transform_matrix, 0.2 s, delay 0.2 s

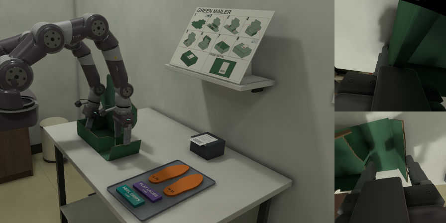R 457 -183 89, 0 5 -100, -1 -100 -5, 70. L 423 132 19, -30 0 -95, -1 -100 0, 14. Base. Camera -124 -1204 632, 59 73 -33, 79 -61 5
right matrix: 1.000 -0.008 -0.002 0.457 -0.008 -0.999 0.048 -0.183 -0.002 -0.048 -0.999 0.089; gripper: 0.070
left matrix: 0.952 -0.010 -0.305 0.423 -0.009 -1.000 0.005 0.132 -0.305 -0.002 -0.952 0.019; gripper: 0.014
base: 0.000 0.000 0.000

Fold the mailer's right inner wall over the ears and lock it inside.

right matrix: 1.000 -0.004 -0.002 0.444 -0.004 -0.999 0.054 -0.243 -0.002 -0.054 -0.999 0.094; gripper: 0.037
left matrix: 0.930 -0.010 -0.368 0.419 -0.011 -1.000 -0.001 0.132 -0.367 0.004 -0.930 0.008; gripper: 0.012
